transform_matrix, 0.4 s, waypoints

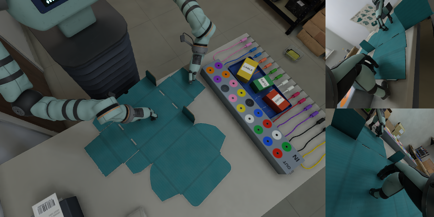R 432 -34 15, 1 0 -100, 51 86 1, 39, tips 13 16 104, 18 68 105, 3 68 105. L 418 242 2, 10 -12 -99, -62 77 -15, 29, tips 12 -11 91, 13 -68 92, 5 -36 62. Base. Camera 638 -114 697, -26 22 -94, 66 75 0
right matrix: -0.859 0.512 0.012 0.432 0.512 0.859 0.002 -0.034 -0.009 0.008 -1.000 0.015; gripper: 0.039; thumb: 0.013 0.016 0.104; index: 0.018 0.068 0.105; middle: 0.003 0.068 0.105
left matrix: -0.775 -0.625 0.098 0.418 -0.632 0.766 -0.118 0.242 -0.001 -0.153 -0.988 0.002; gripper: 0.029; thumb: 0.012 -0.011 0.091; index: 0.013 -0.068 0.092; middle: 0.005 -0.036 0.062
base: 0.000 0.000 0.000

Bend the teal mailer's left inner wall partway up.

right matrix: -0.859 0.512 0.002 0.431 0.512 0.859 -0.006 -0.036 -0.005 -0.004 -1.000 0.001; gripper: 0.035; thumb: 0.013 0.016 0.105; index: 0.018 0.063 0.105; middle: 0.004 0.065 0.106
left matrix: -0.774 -0.626 0.097 0.420 -0.633 0.765 -0.115 0.233 -0.002 -0.151 -0.989 0.000; thumb: 0.013 -0.011 0.091
